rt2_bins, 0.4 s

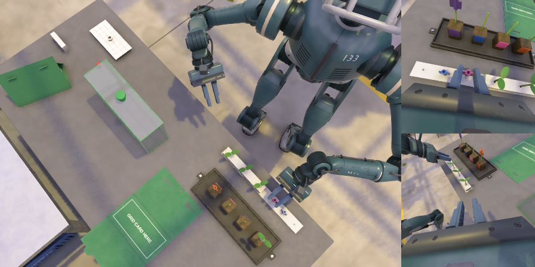R 395 -245 171, 47 60 -64, 79 -61 0, 20. L 554 109 50, 71 -21 -67, -28 -96 0, 25. Base. Camera 778 -52 1160, -25 -16 -95, -53 85 0

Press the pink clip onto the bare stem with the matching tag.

0 128 128 128 128 128 128 210 154 91 167 128 128 128 255 128 128 128
